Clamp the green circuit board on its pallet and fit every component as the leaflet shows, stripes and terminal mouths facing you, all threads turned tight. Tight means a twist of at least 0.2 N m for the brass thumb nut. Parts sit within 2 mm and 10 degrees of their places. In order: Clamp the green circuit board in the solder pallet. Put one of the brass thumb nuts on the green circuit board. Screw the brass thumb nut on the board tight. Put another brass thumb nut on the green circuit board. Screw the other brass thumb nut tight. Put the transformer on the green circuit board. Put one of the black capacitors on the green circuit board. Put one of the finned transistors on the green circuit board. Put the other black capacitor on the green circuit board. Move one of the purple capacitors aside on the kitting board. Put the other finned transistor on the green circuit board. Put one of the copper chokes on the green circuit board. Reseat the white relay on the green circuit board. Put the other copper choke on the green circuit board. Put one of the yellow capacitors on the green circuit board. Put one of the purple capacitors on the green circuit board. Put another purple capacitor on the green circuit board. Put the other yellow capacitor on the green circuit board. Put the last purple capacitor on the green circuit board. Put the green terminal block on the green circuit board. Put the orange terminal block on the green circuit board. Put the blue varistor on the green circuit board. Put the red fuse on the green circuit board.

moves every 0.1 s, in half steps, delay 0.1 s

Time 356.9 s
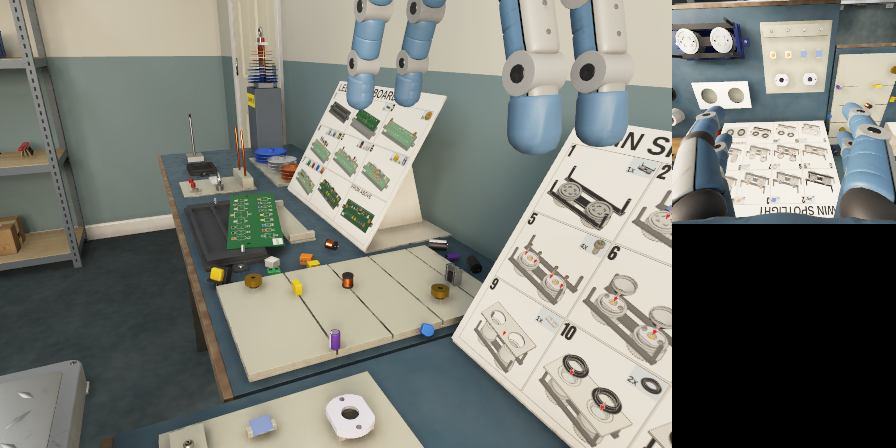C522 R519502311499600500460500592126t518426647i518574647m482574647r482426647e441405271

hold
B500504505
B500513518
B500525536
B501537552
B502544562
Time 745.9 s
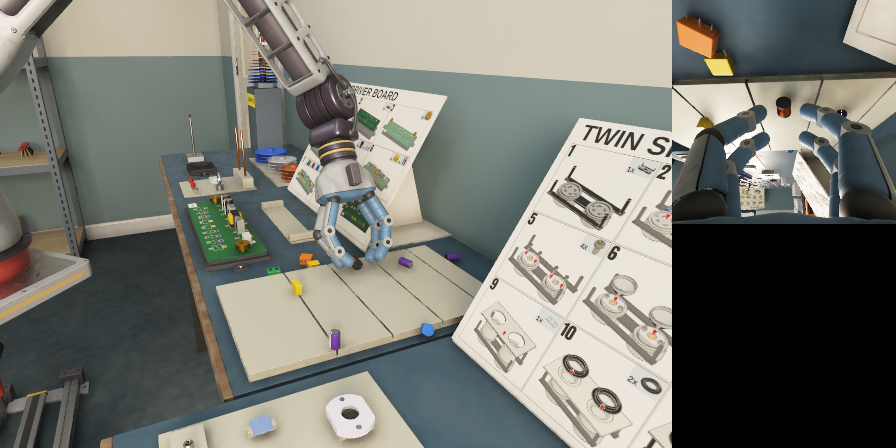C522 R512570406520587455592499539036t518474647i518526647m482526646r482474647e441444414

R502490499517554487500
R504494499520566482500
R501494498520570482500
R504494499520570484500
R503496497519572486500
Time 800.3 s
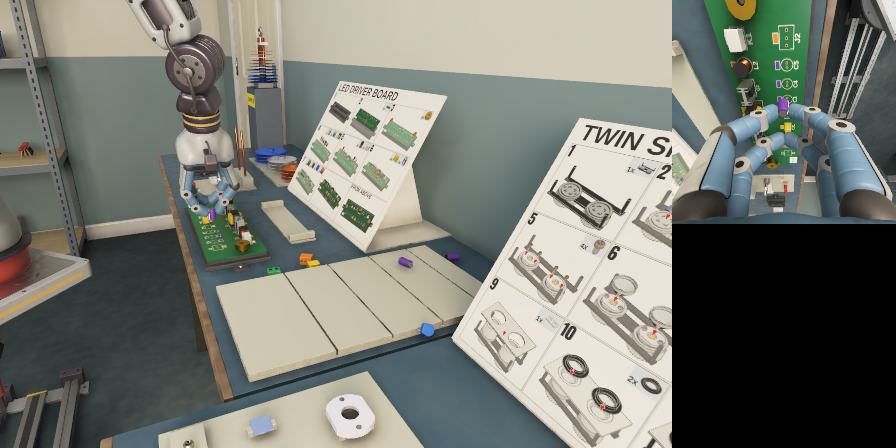C522 R443564445491597522408500461007t518488646i518511646m482505645r482495645e407422409

R497514503
hold
hold
hold
hold
hold
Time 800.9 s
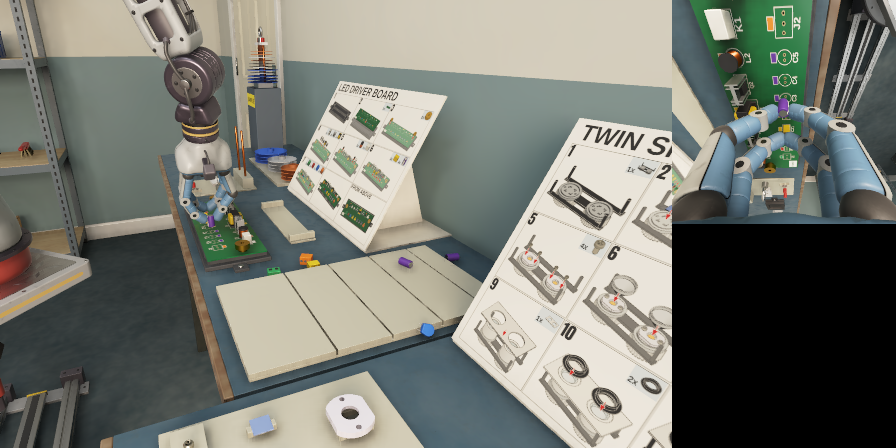C522 R443567446491597523408500461007t518488646i518511646m482505645r482495645e409423410

hold
R500502500
R498504501500504500500
R498506501500506500500
R498506501
R500506500
R500506500
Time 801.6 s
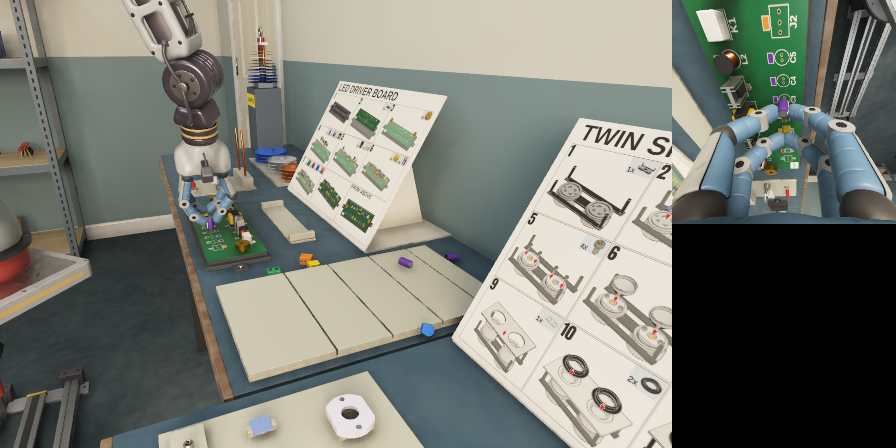C522 R442568446491597523407500463007t518488646i518511646m482505645r482495645e409423411

R500506500
R500506500
R500500500
hold
hold
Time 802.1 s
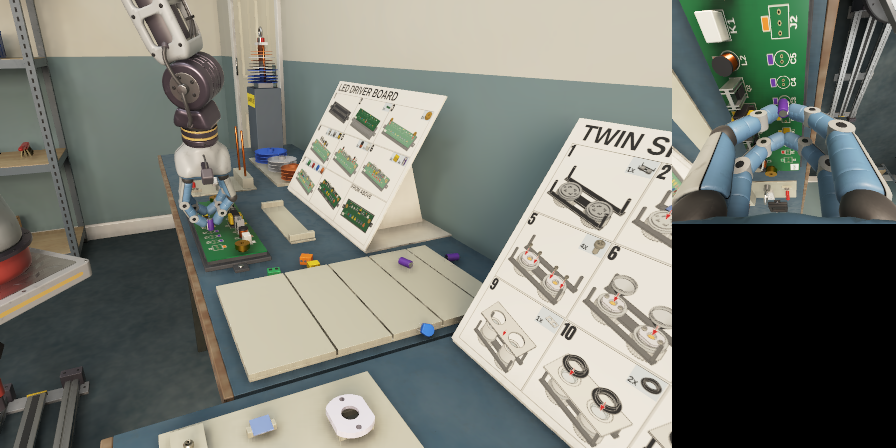C522 R442568446491597523407500463007t518488646i518511646m482505645r482495645e410423411

hold
hold
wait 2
R500498500
R500496500
hold
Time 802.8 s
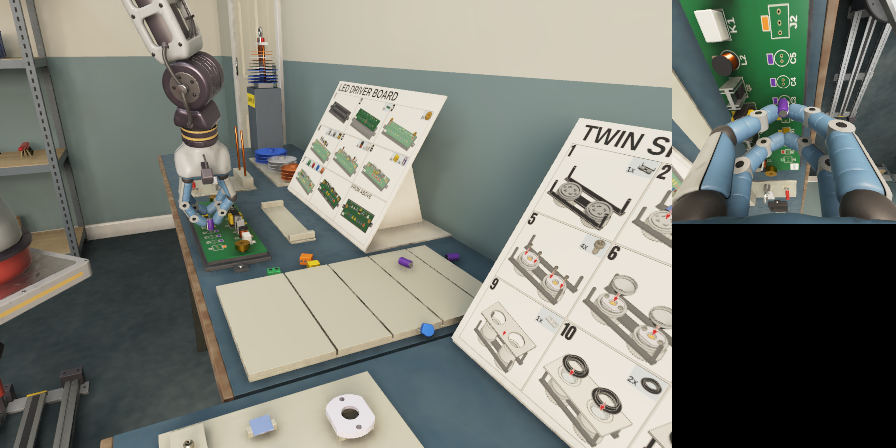C522 R442568446491597523407500463007t518488646i518511646m482505645r482495645e410423411

hold
R498500501
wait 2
R500502500
R500504500
R500506500
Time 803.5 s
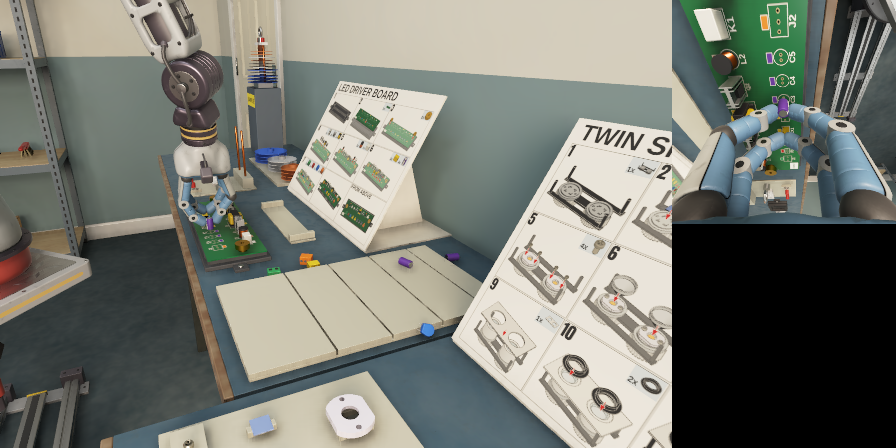C522 R442568446491597523407500463007t518488646i518511646m482505645r482495645e410423411

R500506500
R500506500
R500506500
R500506500
R500504500
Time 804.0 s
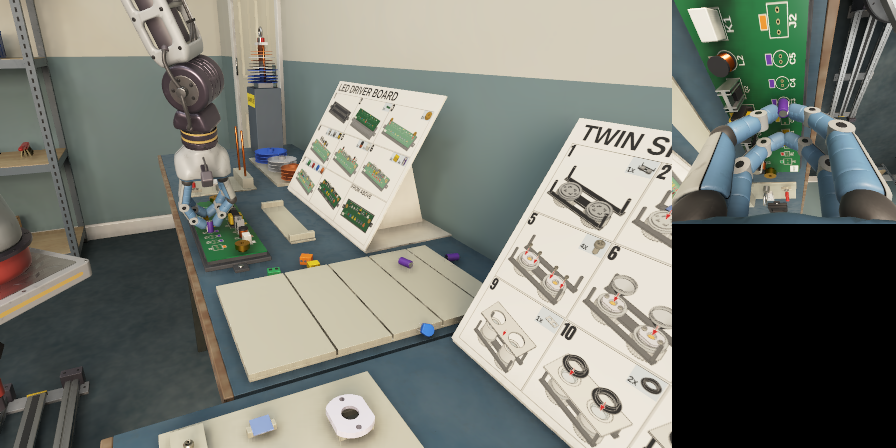C522 R442570446491597523407500463007t518488646i518511646m482505645r482495645e411424412

R500500500
hold
hold
hold
hold
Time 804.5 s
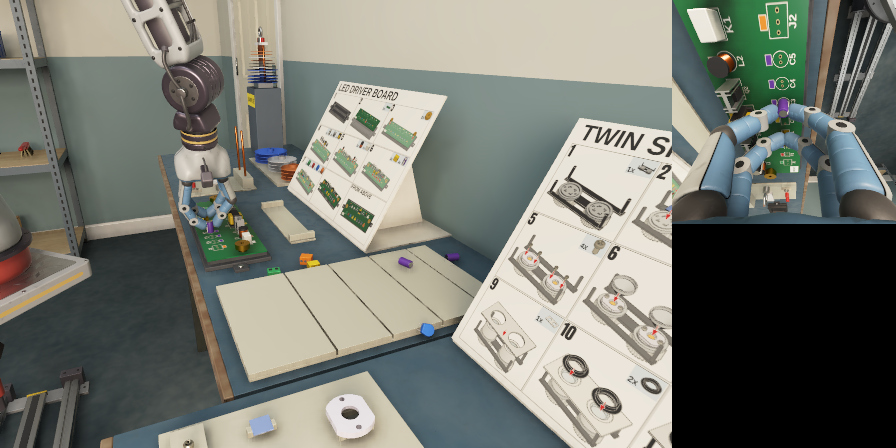C522 R442570446491597523407500463010t518487646i518513647m482507646r482493646e411424412

hold
Rt500510496i500486494m500488494r500512494
Rt500502499i500497499m500497499r500503499
Rt500499500i500501500m500501500r500499500
hold
Rt500499500
Rt500499500i500501500m500501500r500499500
Rt500496500i500503500m500503500r500497500
Rt500494500i500506500m500508500r500492500
Rt500496500i500504500m500509501r500491501
Rt500499500
Rt500501500m500504501r500496501
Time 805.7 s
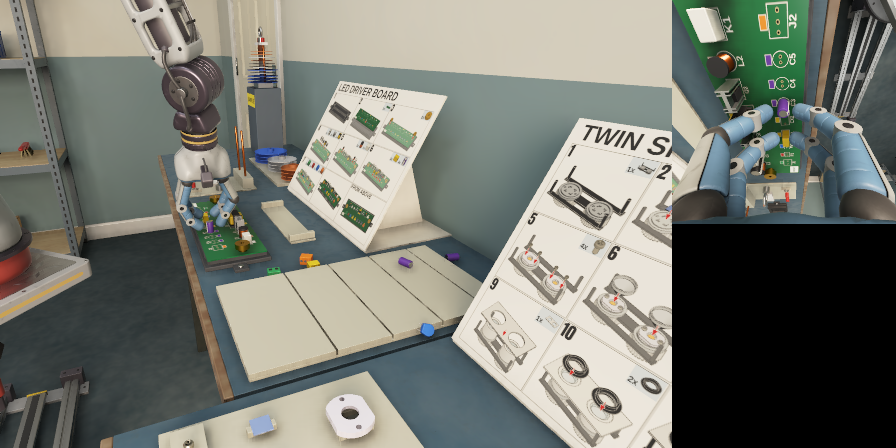C522 R442570446491597523407500463021t518481646i518518647m482516646r482484646e411424412

hold
R500494500
R500474500m500501500r500499500
R509454495
R531442485
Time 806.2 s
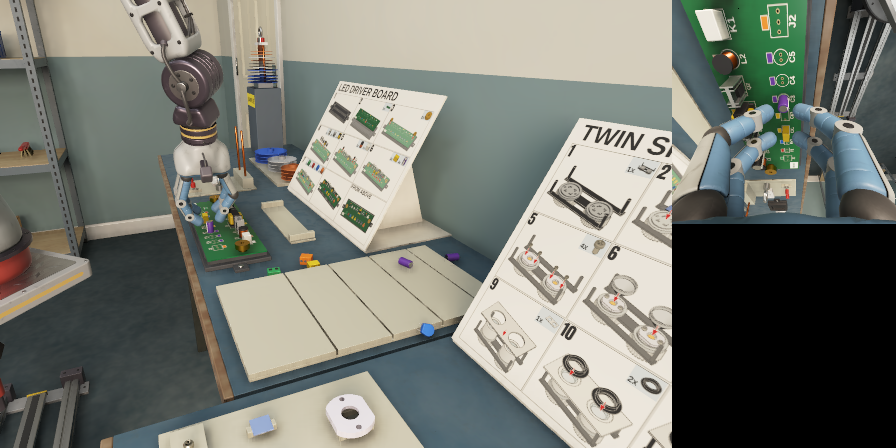C522 R443565446492597523407501463020t518482646i518518647m482518647r482482647e407422409

R557446475
R578468465
R585490461
R579504465
R567508471
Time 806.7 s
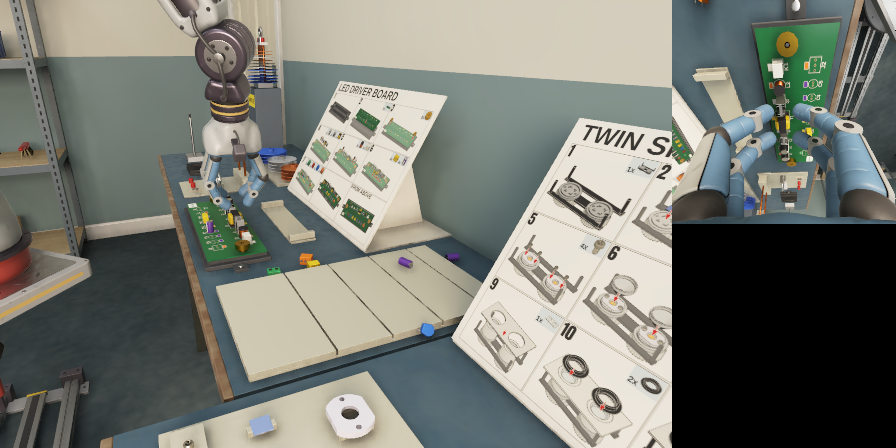C522 R461558437491597523407500463020t518482646i518518647m482518647r482482647e411423404

R552512477
R537512483
R519508493
hold
hold
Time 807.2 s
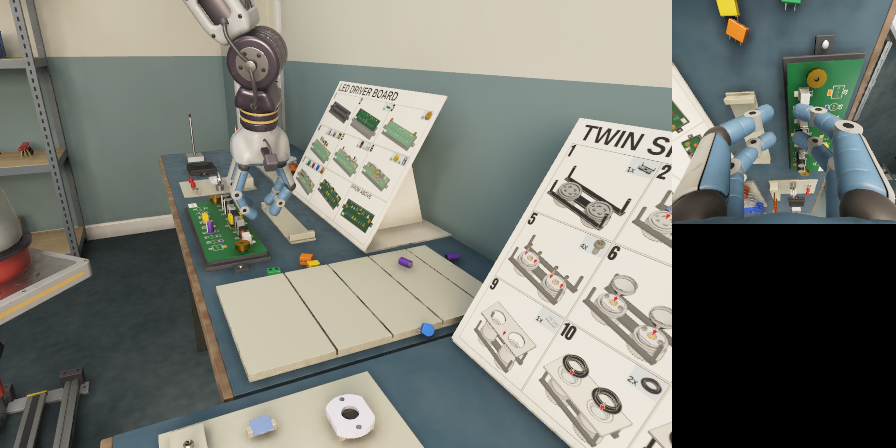C522 R470560434491597523407500463020t518482646i518518647m482518647r482482647e418425403

Rt500499500i500501500m500501500r500499500
Rt500489504i500511503m500511503r500489503
R500500500t500473506i500530505m500530505r500470505
Rt500457502i500546502m500544502r500456502
Rt500460497i500544497m500544497r500456497
Rt500472495m500529495r500471495
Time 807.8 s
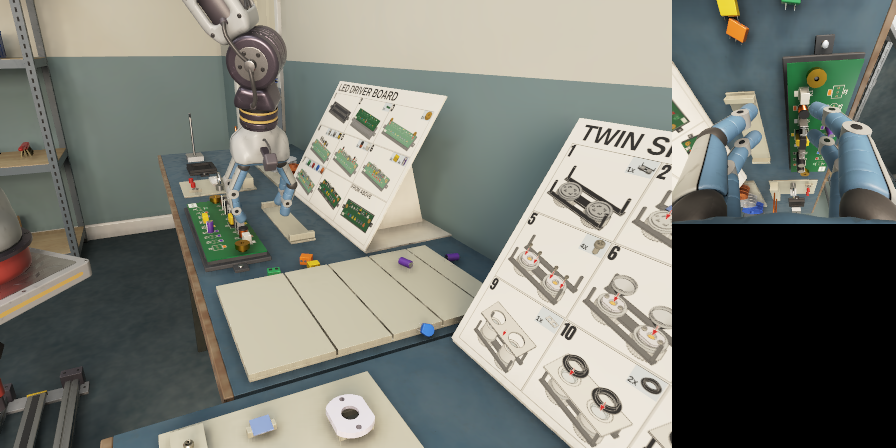C522 R470560434491597523407500463092t518446651i518554652m482553652r482447652e418425403

Rt500486496i500513496m500514496r500486496
hold
hold
hold
R513500494t500506500i500498500m500498500r500502500
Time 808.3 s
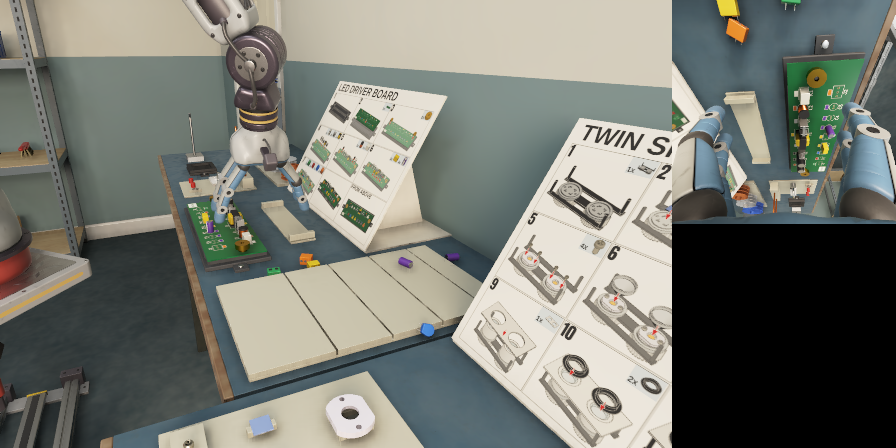C522 R470560434491597523407500463126t518425646i518574647m482574647r482426647e418425403

R526500488498498499500t500510500i500494500m500494500r500506500
R539500483496496499500t500512500i500491500m500491500r500509500
R548500478496494499500t500510500i500490500m500490500r500510500
R561500472495492497500t500507500i500490499m500490499r500510499
R567498471495490495500t500505500i500490500m500490500r500510500
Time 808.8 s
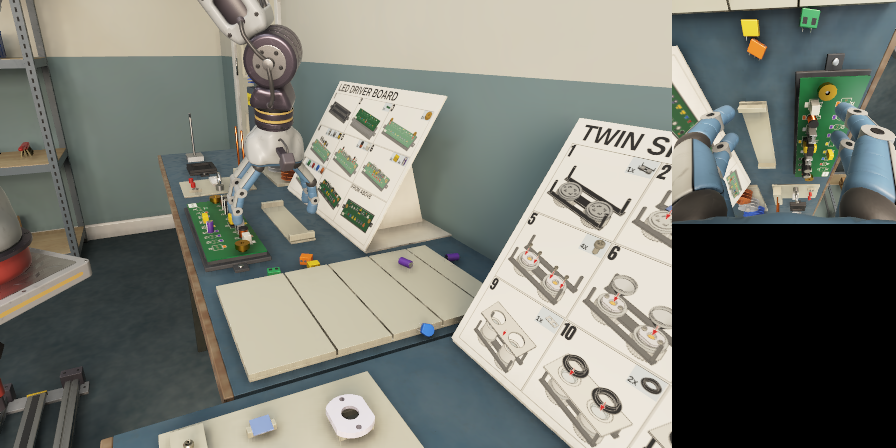C522 R477560431491597521408500461109t518439647i518564647m482564647r482436647e422427402

R572498469492488494500t500504500i500490500m500490500r500510500
R574498468492486494500t500505500i500489500m500489500r500510500
R577498470490484494500t500506500i500489500m500489500r500511500
R576498468490484494500t500507500i500489495m500489495r500511495
R574498468490486494500t500508500i500489491m500489491r500511491
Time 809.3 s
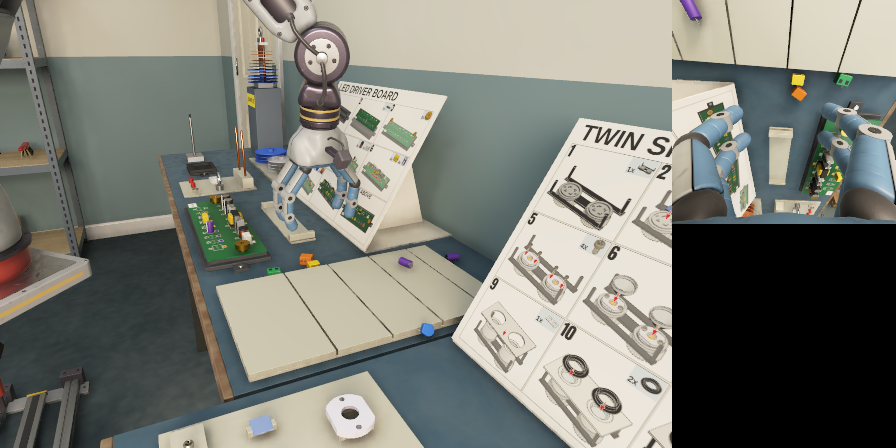C522 R499559422494599512414501449082t518449647i518546647m482546647r482454647e434435401

R574498468490486493500t500508498i500490487m500490487r500511487
R574498468490486493500t500508494i500490488m500490488r500510488
R576498468492486494500t500508491i500491493m500491493r500510493
R572500469493486496500t500509488i500490497m500490497r500510497
R569502472493488496500t500509490i500494499m500494499r500506499
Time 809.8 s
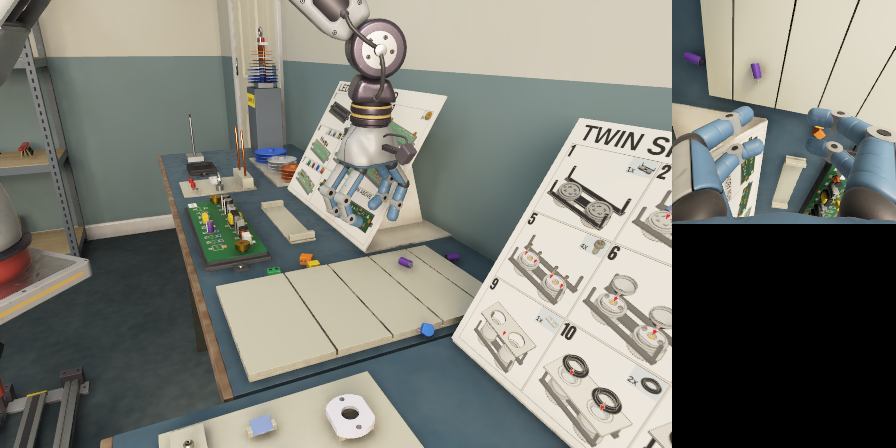C522 R519559413498600504422501438051t518462639i518529631m482529631r482471631e444443400

R563508474494490493500t500509493i500494499m500494499r500506499
R556518476495492495500t500507497i500495499m500495499
R541528482495494497500t500506499i500496500m500496500r500503500
R528536490498496499500t500505500i500498500m500498500
R515538494t500503500
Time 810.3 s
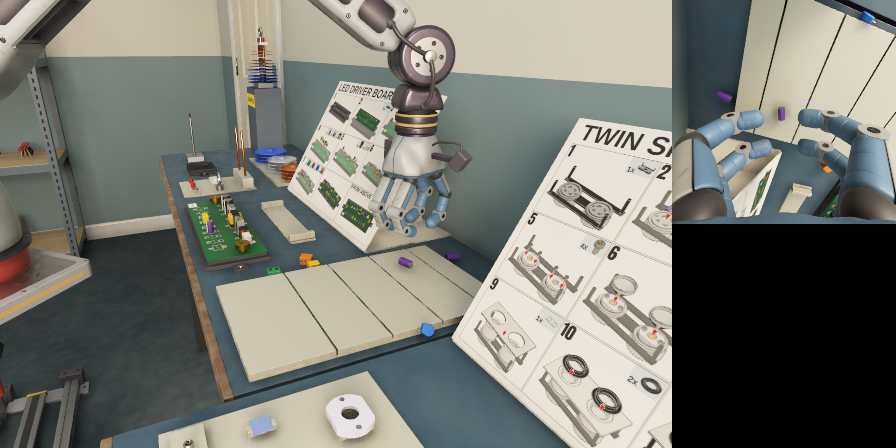C522 R533563407500600499427500432030t518475630i518521630m482521630r482479631e453453399

R506536498t500504499i500496498m500496498r500504498
R500530500499500498500t500501500i500499500m500499500r500501500
R500522500t500501500i500499500m500499500r500501500
R500512500t500501501i500502501m500502501r500498501
hold
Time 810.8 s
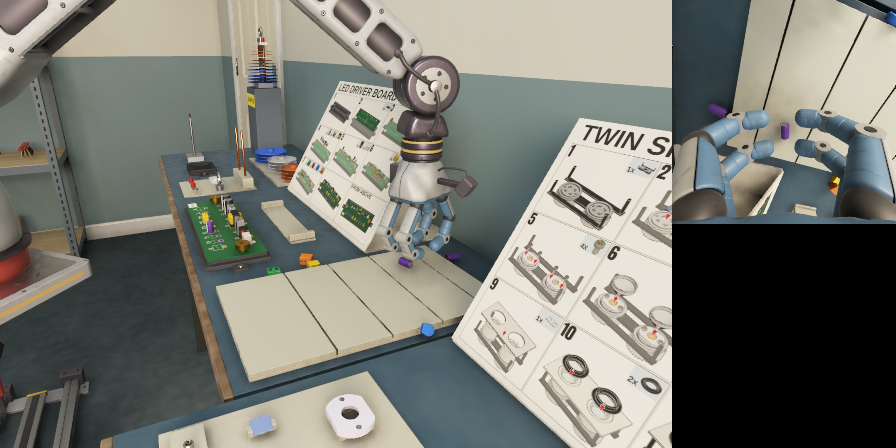C522 R534571407501600499427500431025t518478630i518519630m482519630r482481630e455456399

Rt500501500r500499500
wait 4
R500502500
R501508498
R501512498
R501512498
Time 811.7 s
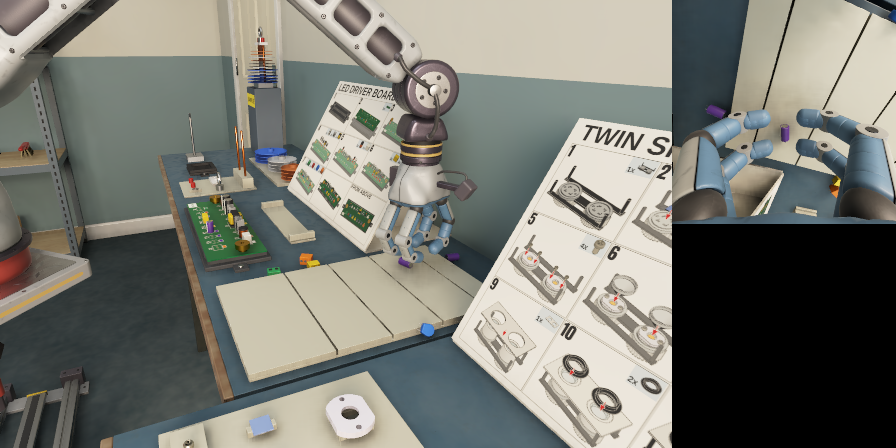C522 R535572407501600499427500431025t518479631i518520630m482520630r482480630e456457399

R501510498
R501512498
R502512499
R502512499
R500510500
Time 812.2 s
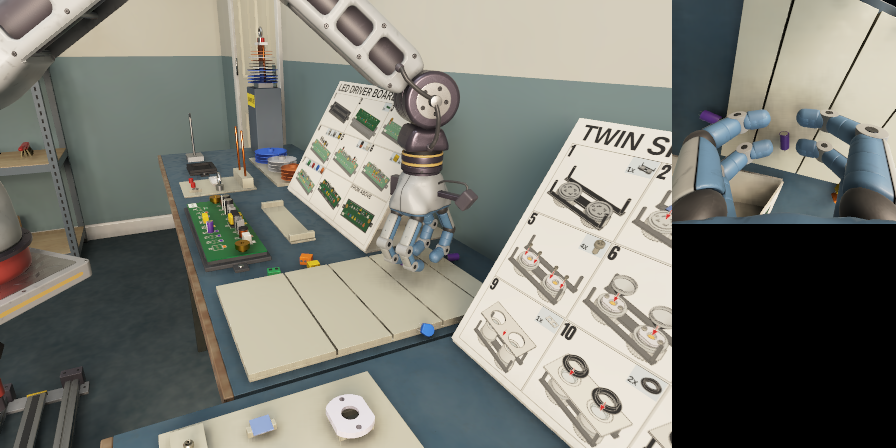C522 R535575406501600499427500431025t518479631i518520630m482520630r482480630e457458399

R500512500
R500512500
R500510500
R500508500500502500500
R500506500
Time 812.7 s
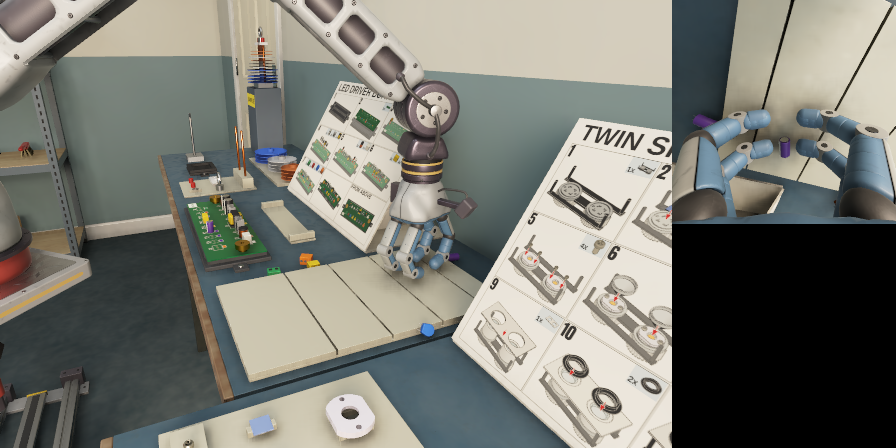C522 R535578406501600499427500431025t518479631i518520630m482520630r482480630e458460399

R500504500
R500502500
R500504500
hold
R500500500
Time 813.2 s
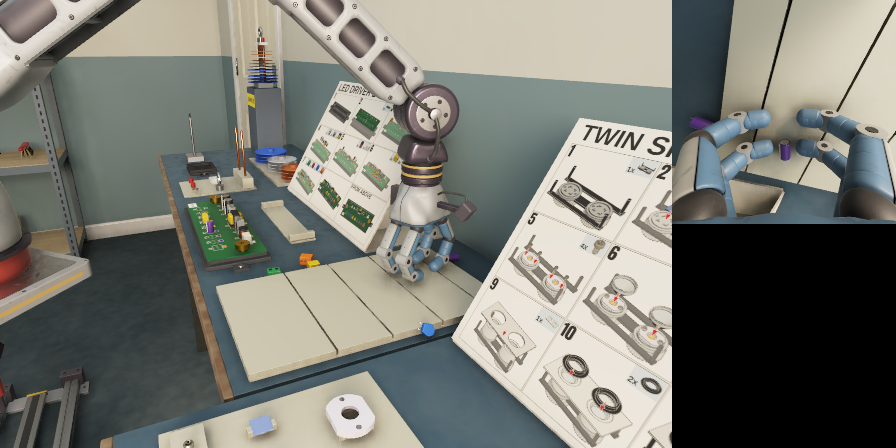C522 R535579406501600499427500432025t518479631i518520630m482520630r482480630e459460399

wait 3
Rm500500501
hold
hold
Rt500502500i500498500m500499500r500501500
Rt500505500i500495500m500495500r500505500
hold
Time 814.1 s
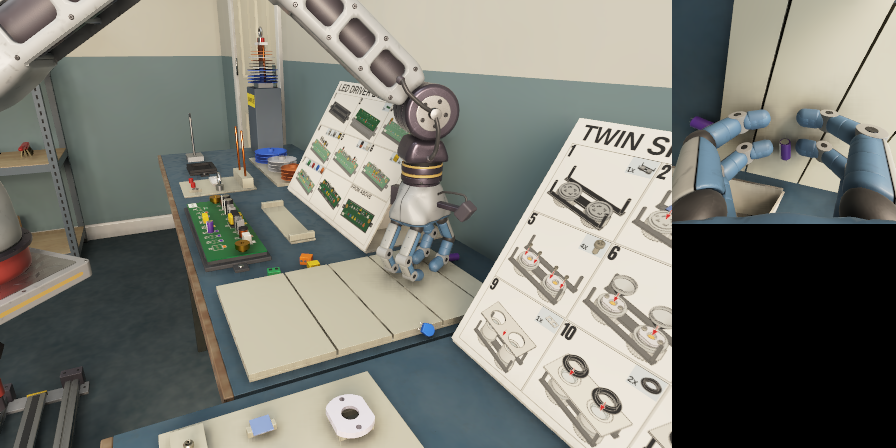C522 R535579406501600499427500432023t518481631i518520630m482520630r482480630e458460399

Rt500504500i500495500m500495500r500505500
Rt500503500i500495500m500495500r500505500
Ri500495500m500495500r500505500
Rt500503500i500495500m500495500r500505500
Rt500504500i500495500m500501500r500499500
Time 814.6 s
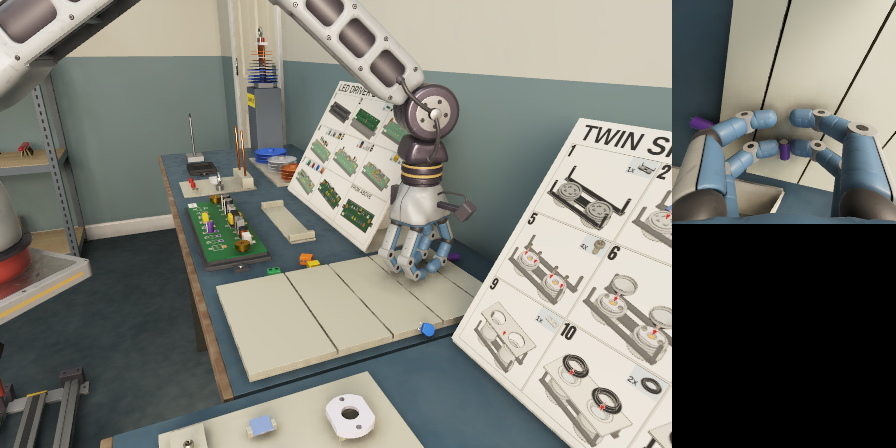C522 R535579406501600499427500432010t518486631i518512631m482513631r482487631e458460399

Rt500504500i500495500m500501500r500499500
Rt500504500i500495500
Rt500504500i500496500
Rt500504500
Rt500504500
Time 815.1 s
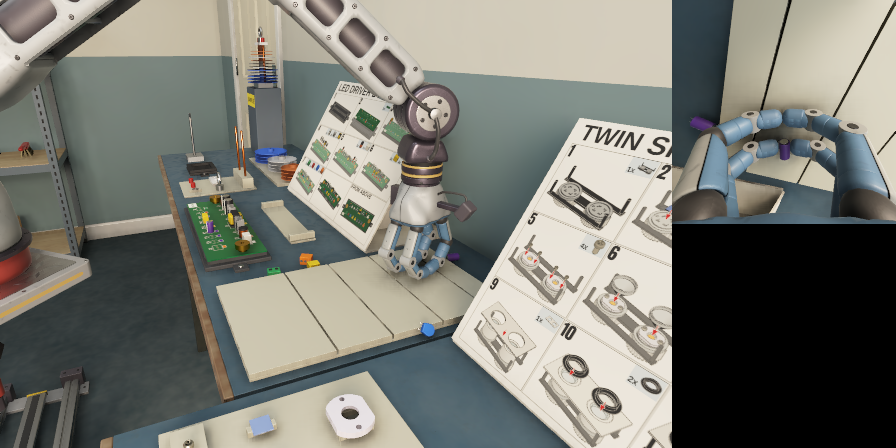C522 R535579406501600499427500432000t518492631i518506631m482513631r482486631e458460399

Rt500500499i500497498m500497499r500503499
Rt500501497i500494496m500495497r500505497
R500498500t500504496i500491494m500491496r500509496
R500496500t500506496i500490494m500490495r500510495
R500494500
R500494500
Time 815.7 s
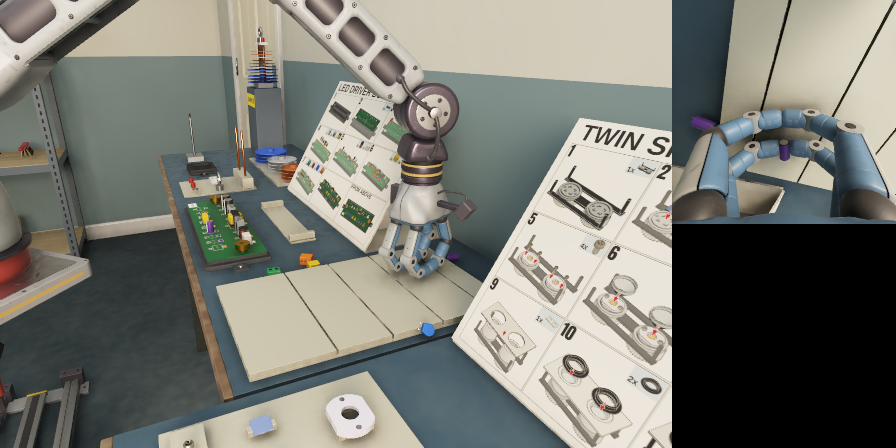C522 R535578406501600499427500432000t518493630i518504630m482512630r482488630e458460399

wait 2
Rt500504498i500494496m500494497r500507497
Rt500500499i500499499m500498499r500502499
Rt500499499
Ri500499499m500498499
R500496500
R500476500t500501500
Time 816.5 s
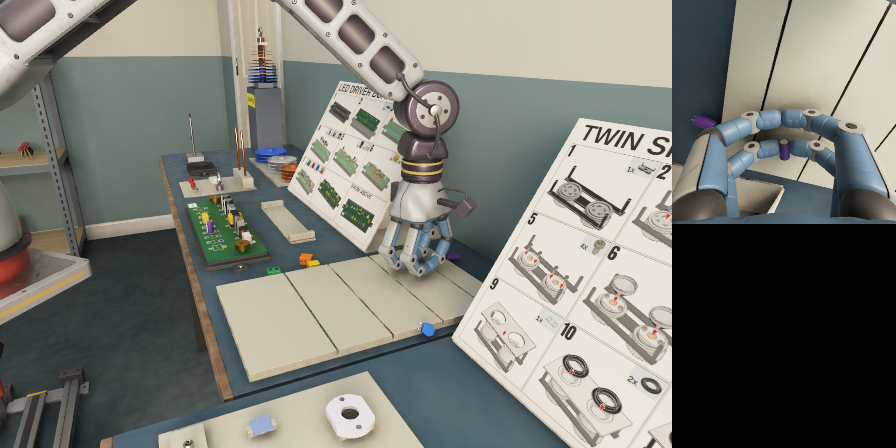C522 R535578406501600499427500432000t518491630i518504630m482513630r482487630e458459399

R498458501502496501500
R498464501508476506500
R501480502517456508500
R502492506523442508500
R502492506527438507500i500498499
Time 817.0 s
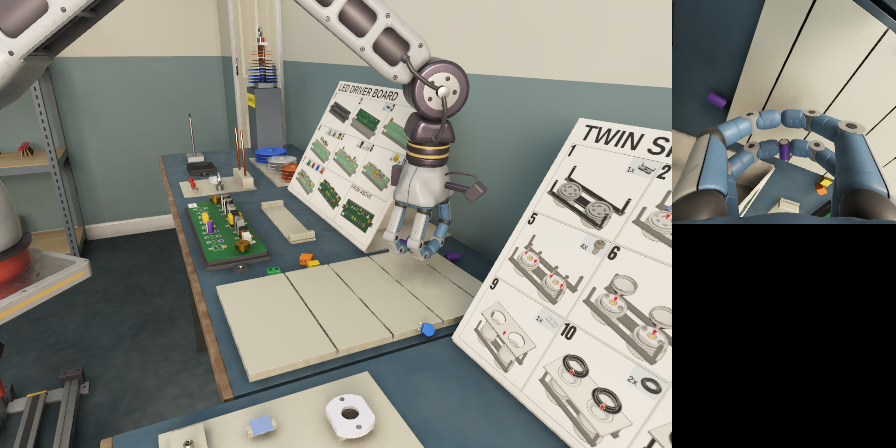C522 R535570407496600509448505415000t518491630i518505630m482513630r482487630e457458396

R500494506533436505500
R498494507536434502500t500502499
R494496508539434497500
R494496508541438492500
R493494506544440487500
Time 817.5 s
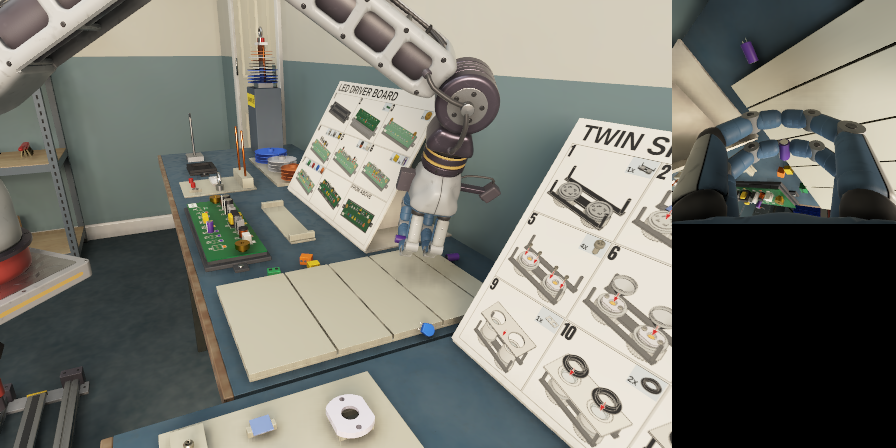C522 R534569410483592535503535407000t518491630i518505630m482513630r482487630e462464389

R491494505545442483500
R490494503548444478500
R488492503549446476500
R488494501551450473500
R488492501551454469500
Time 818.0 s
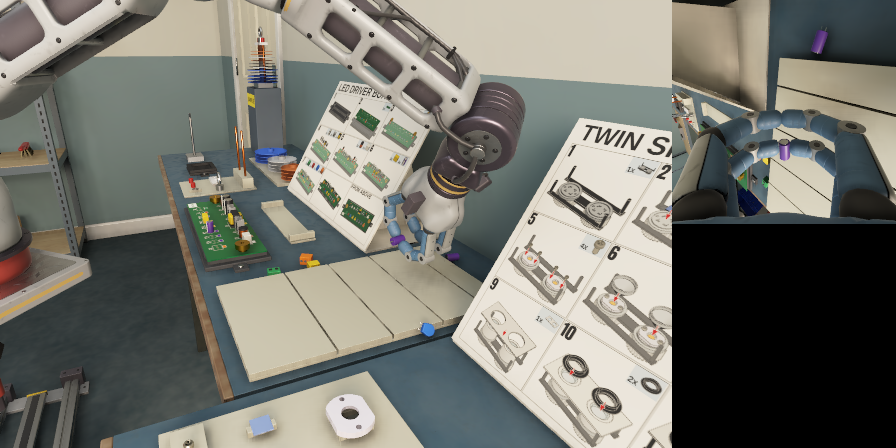C522 R531566412475575561552564443000t518492630i518505630m482513630r482487630e465471381

R487494498552458464500
R487494498554462462500
R486496494555468459500
R486496494554472456500
R485496490553476452500
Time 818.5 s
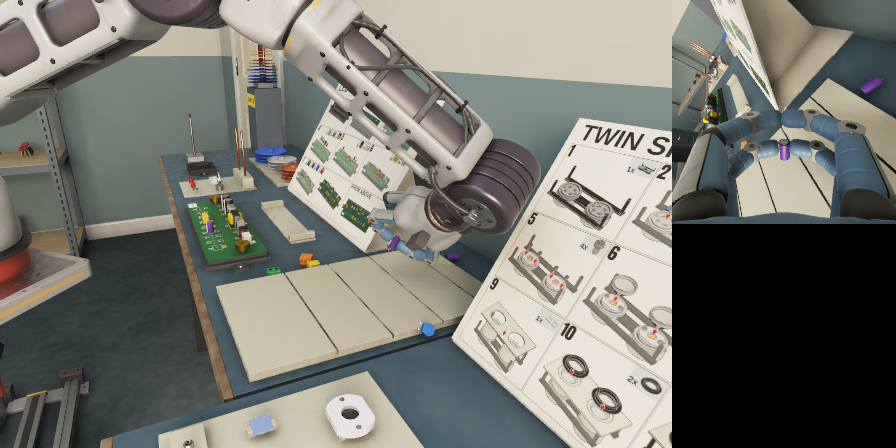C522 R527564411474548584585553496000t518492630i518505630m482513630r482487630e467479372

R485498492553482452500
R485502490550488455500
R487504491544492456500
R490506493537496462500
R490508494531498468500
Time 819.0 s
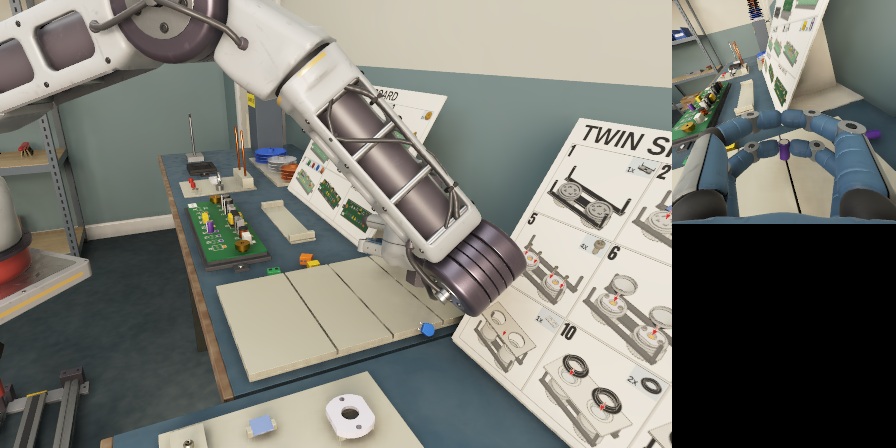C522 R524563410479519596597511520000t518492630i518505630m482513630r482487630e469487366

R493518496519500480500
R495524497508500491500
R498518501
R500506500
hold
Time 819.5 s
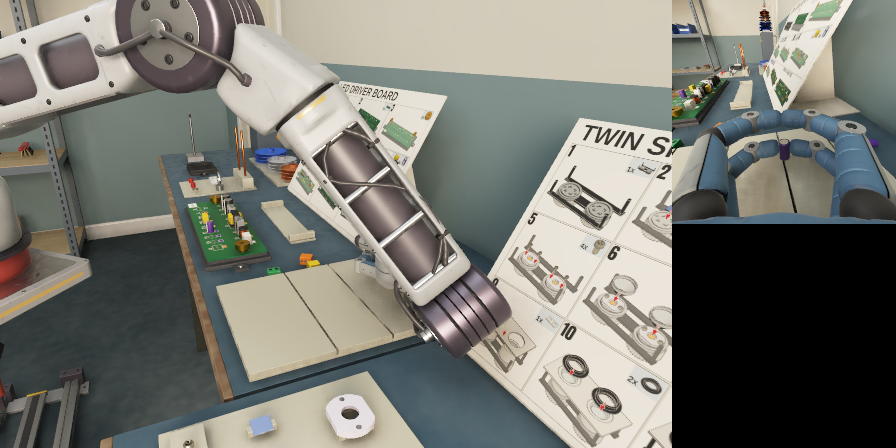C522 R523567409480513597598501520000t518492630i518505630m482513630r482487630e470492364

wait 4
R500502500500498500500
R500508500502494499500
R498512499502492499500
R498510499500494500500
R500506500
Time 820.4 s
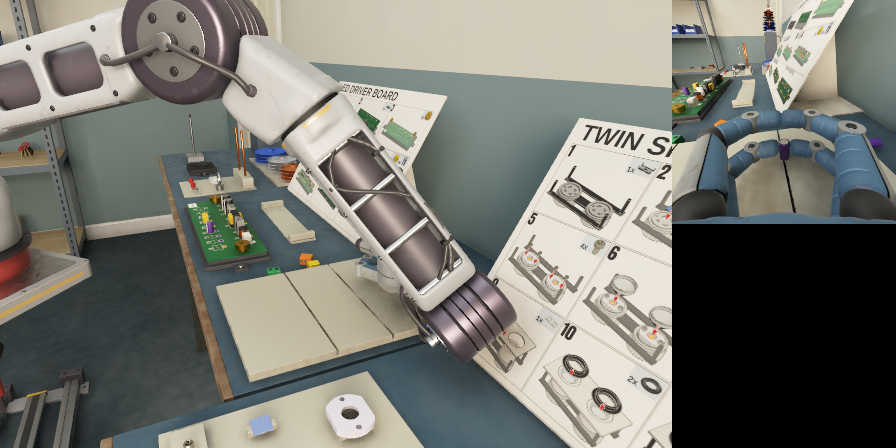C522 R522568409476512596597500524000t518492630i518505630m482513630r482487630e471495365

R501506502
R500504500
R500502500
R502504499
hold
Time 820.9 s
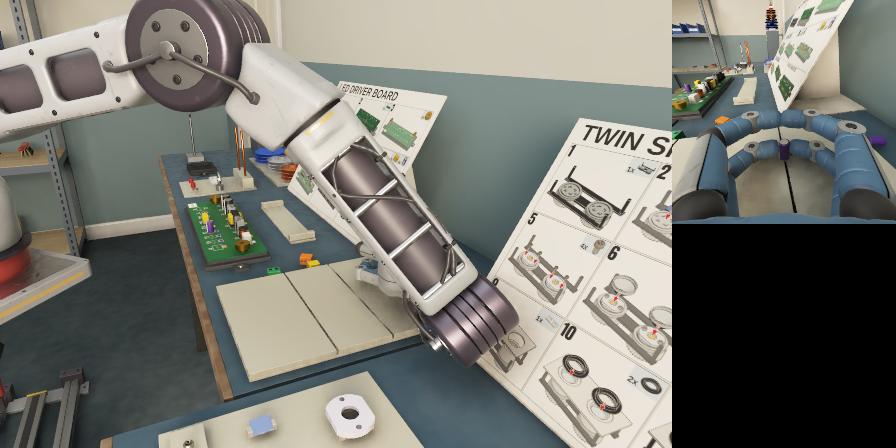C522 R523569409476512596597500525000t518492630i518505630m482513630r482487630e472496365

hold
hold
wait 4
R500502500
hold
R500502500
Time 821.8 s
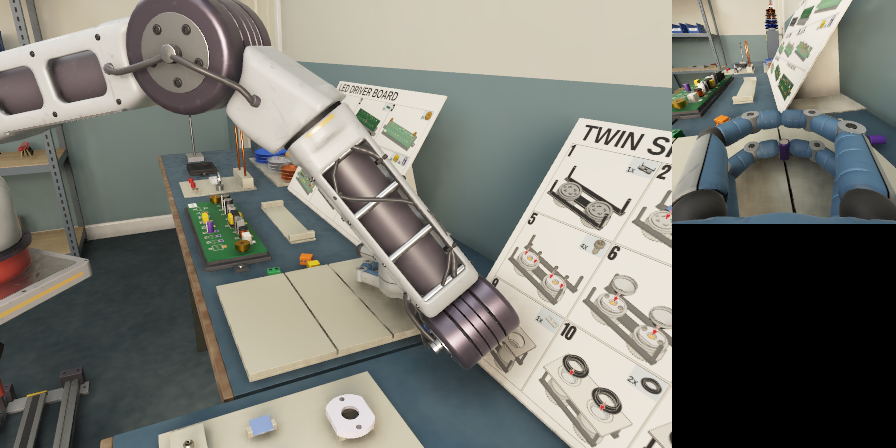C522 R523570409476512596597500525000t518492630i518505630m482513630r482487630e472497365

hold
R500502500
hold
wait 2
Rt500501500i500499499m500498499r500502499
Rt500496501i500505501m500501500r500499500
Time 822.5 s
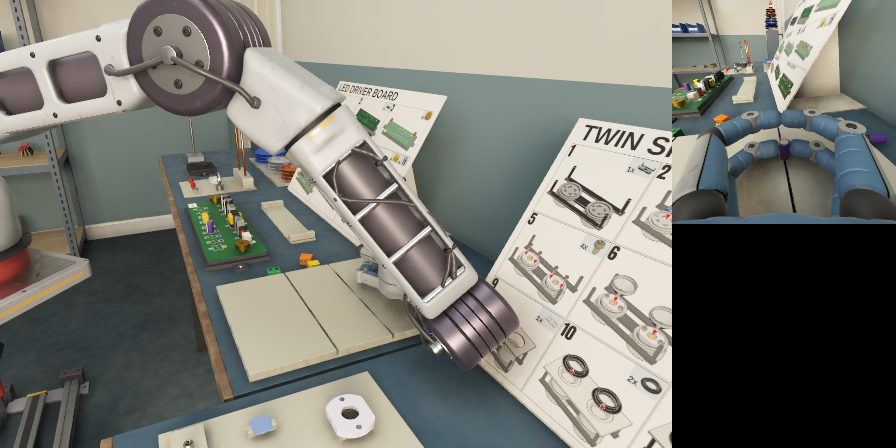C522 R523570409476512596597500525000t518491630i518505630m482513630r482487630e472497365

Rt500492501i500511501m500505500r500496500
Rt500491501i500513501m500505501r500495501
Rt500494500m500505501
Rr500497500
Rm500501500r500499500
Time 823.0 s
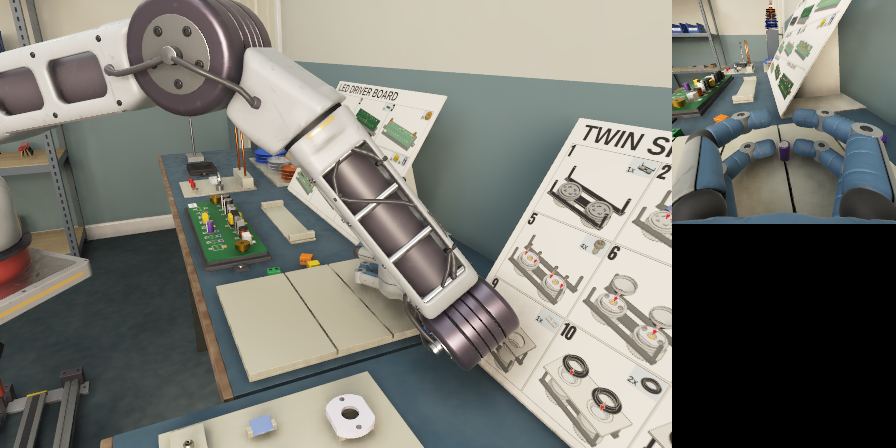C522 R523570409476512596597500525019t518482631i518517631m482518631r482482631e472497365

hold
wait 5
R500496500
R500480500
R500462500
R499448498
